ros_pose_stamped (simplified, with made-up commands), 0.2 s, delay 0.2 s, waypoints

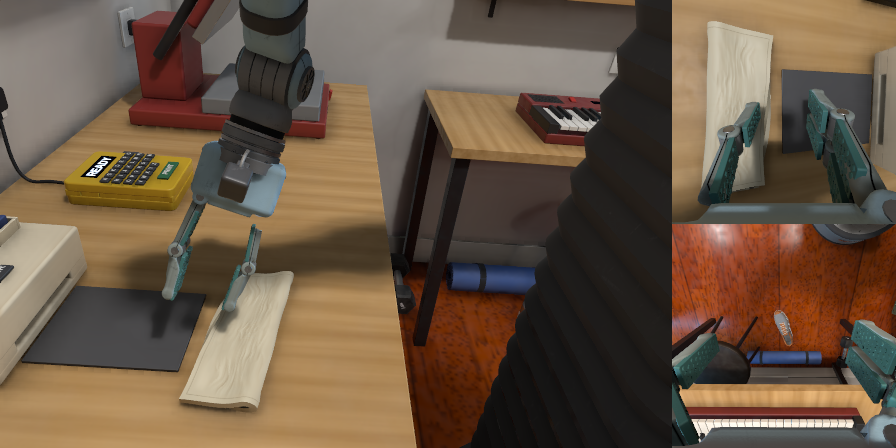R 429 -354 944, 0 0 -100, 0 100 0, 120. L -31 587 870, -37 28 -89, 0 96 30, 48. Camera -422 466 1206, 84 -3 -54, 1 -100 7
right_pose: {position: {x: 0.4291, y: -0.3540, z: 0.9438}, orientation: {x: 0.000, y: -1.000, z: 0.000, w: 0.000}}
right_gripper: {position: 0.1200}
left_pose: {position: {x: -0.0310, y: 0.5870, z: 0.8700}, orientation: {x: 0.026, y: -0.971, z: -0.147, w: 0.185}}
left_gripper: {position: 0.0481}

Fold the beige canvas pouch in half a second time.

right_pose: {position: {x: 0.4286, y: -0.3542, z: 0.9433}, orientation: {x: 0.000, y: -1.000, z: 0.000, w: 0.000}}
left_pose: {position: {x: -0.0132, y: 0.5763, z: 0.8695}, orientation: {x: -0.129, y: -0.970, z: -0.091, w: 0.187}}
left_gripper: {position: 0.0451}
